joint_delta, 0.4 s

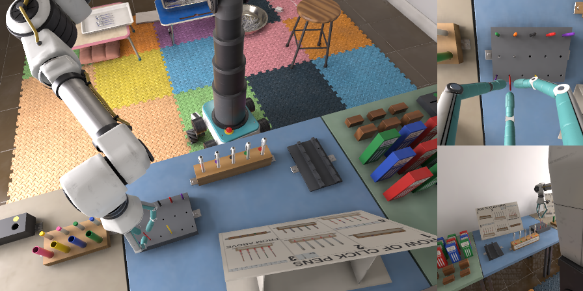R joints 55 60 -66 79 75 -80 -36, 571 -526 869, 0 0 -100, 62 79 0, 15, tips 0 -14 200, 12 7 200, -12 6 199. Torso joints 446. Camera 827 -406 1556, -50 20 -84, 43 90 -4

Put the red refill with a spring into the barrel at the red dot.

R499501500501499501501486t500508500i492495500m506497500
